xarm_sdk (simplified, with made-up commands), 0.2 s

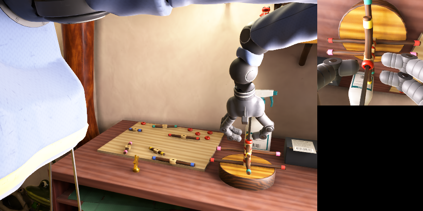R 612 -462 163, 42 -3 -91, -9 99 -8, 31, tips 0 -28 159, 15 26 160, -15 26 160. Base. Camera -332 -591 524, 87 42 -27, 43 -90 0
arm.set_servo_cartesian([611.8, -461.9, 163.4, -175.1, 24.4, -172.6])
arm.set_gripper_position(173)
arm.move_thumb(0.0, -27.6, 158.9)
arm.move_index(15.2, 25.7, 160.0)
arm.move_middle(-15.2, 26.2, 160.5)
base.move(0.0, 0.0, 0.0)

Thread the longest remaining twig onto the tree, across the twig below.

arm.set_servo_cartesian([593.5, -448.3, 173.6, -175.3, 22.1, -180.3])
arm.set_gripper_position(176)
arm.move_thumb(0.0, -27.5, 158.9)
arm.move_index(15.2, 25.0, 160.2)
arm.move_middle(-15.2, 26.4, 160.4)
base.move(-0.1, 0.0, 0.0)
